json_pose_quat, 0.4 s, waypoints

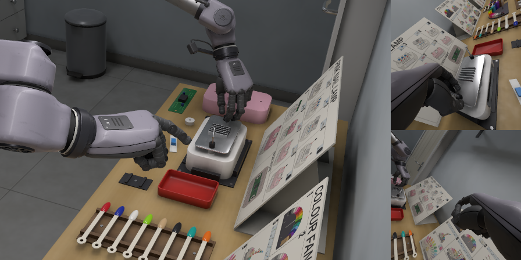R 329 -200 293, 35 33 -88, 64 60 48, 0, tips 32 78 95, 26 110 122, 5 41 64, -11 37 59, -27 36 54. L 325 349 92, 0 0 -100, -71 71 0, 22, tips 15 -29 124, 22 -66 126, 5 -66 125, -11 -40 66, -27 -38 60. Base. Camera 535 -800 759, -20 82 -53, 95 30 10
{"right": {"position": [0.329, -0.200, 0.293], "rotation": [0.100, 0.386, 0.888, 0.228], "gripper": 0.000, "thumb": [0.032, 0.078, 0.095], "index": [0.026, 0.110, 0.122], "middle": [0.005, 0.041, 0.064], "ring": [-0.011, 0.037, 0.059], "little": [-0.027, 0.036, 0.054]}, "left": {"position": [0.325, 0.349, 0.092], "rotation": [0.000, 0.383, -0.924, 0.001], "gripper": 0.022, "thumb": [0.015, -0.029, 0.124], "index": [0.022, -0.066, 0.126], "middle": [0.005, -0.066, 0.125], "ring": [-0.011, -0.040, 0.066], "little": [-0.027, -0.038, 0.060]}, "base": [0.000, 0.000, 0.000]}

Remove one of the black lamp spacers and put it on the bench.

{"right": {"thumb": [0.032, 0.079, 0.095], "index": [0.027, 0.110, 0.122], "ring": [-0.011, 0.037, 0.058]}, "left": {"position": [0.325, 0.349, 0.086], "rotation": [0.000, 0.384, -0.923, 0.000], "gripper": 0.019, "thumb": [0.015, -0.031, 0.124], "index": [0.022, -0.064, 0.125], "middle": [0.005, -0.063, 0.125], "ring": [-0.011, -0.040, 0.067]}}
